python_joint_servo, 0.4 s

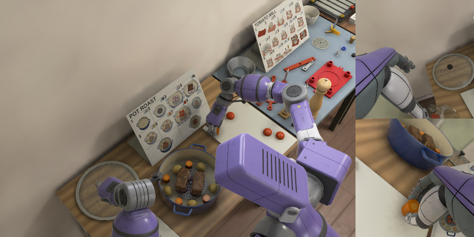R joints 116 60 -105 68 134 -68 -95, 522 -334 779, 0 0 -100, 3 100 0, 23, tips 15 27 124, 24 65 125, 6 64 125, -10 40 63. L joints 126 53 -40 103 74 -115 38, 499 274 1167, 0 0 -100, -100 0 0, 96, tips 15 12 123, 23 -106 124, 6 -106 125, -10 -40 67. Torso joints 337. Base. Camera 86 533 2196, 35 -47 -81, -81 -59 -1
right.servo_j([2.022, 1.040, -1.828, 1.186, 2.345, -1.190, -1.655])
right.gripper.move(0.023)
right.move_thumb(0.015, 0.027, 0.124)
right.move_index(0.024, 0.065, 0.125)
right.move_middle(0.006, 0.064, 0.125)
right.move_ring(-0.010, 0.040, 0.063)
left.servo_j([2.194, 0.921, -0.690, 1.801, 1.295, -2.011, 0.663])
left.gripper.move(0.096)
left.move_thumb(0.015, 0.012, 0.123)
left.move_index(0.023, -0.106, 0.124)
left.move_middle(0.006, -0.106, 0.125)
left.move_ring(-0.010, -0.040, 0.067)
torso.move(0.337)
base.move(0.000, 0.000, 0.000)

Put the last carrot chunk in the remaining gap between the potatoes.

right.servo_j([2.129, 1.076, -1.844, 1.272, 2.323, -1.240, -1.585])
right.gripper.move(0.008)
right.move_thumb(0.016, 0.036, 0.122)
right.move_index(0.023, 0.060, 0.124)
right.move_middle(0.006, 0.062, 0.124)
right.move_ring(-0.010, 0.040, 0.060)
left.servo_j([2.195, 0.920, -0.690, 1.800, 1.294, -2.011, 0.663])
left.move_middle(0.005, -0.106, 0.125)
left.move_ring(-0.010, -0.040, 0.066)
